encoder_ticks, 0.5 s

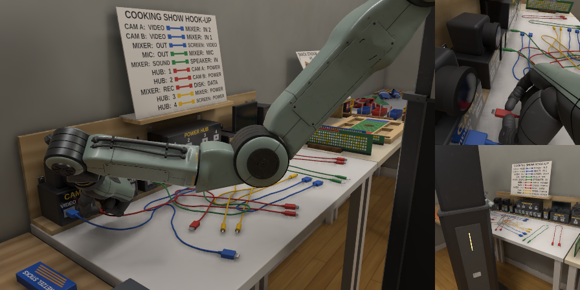R joints 16 34 65 -42 -106 141, 617 -327 40, 28 -41 -87, -91 -41 -10, 0, tips 19 42 128, 25 68 131, 8 54 76, -13 52 67. Torso joints 643. Base. Camera 624 500 426, -33 -90 -27, -94 35 -1
2231,2437,2791,1574,843,3655,0,19,42,128,25,68,131,8,54,76,-13,52,67,643,0,0,2048

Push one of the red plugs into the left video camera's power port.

2240,2484,2701,1565,857,3673,0,27,64,115,30,46,114,8,54,76,-13,52,67,643,0,0,2048
